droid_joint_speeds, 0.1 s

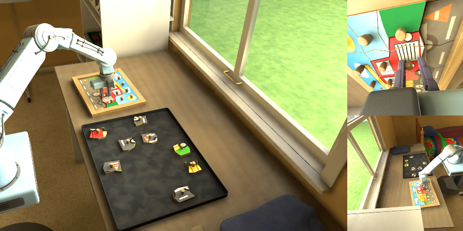R joints -51 59 -26 75 11 61 85, 561 380 799, 1 -1 -100, -99 -15 -1, 25. Torso joints 469. Base. Camera 254 -912 1689, 37 70 -61, 91 -41 7

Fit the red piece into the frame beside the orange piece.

[0.00, -0.04, -0.02, -0.03, -0.05, 0.09, -0.01, 0.65, 0.000, 0.000, 0.000, 0.00]
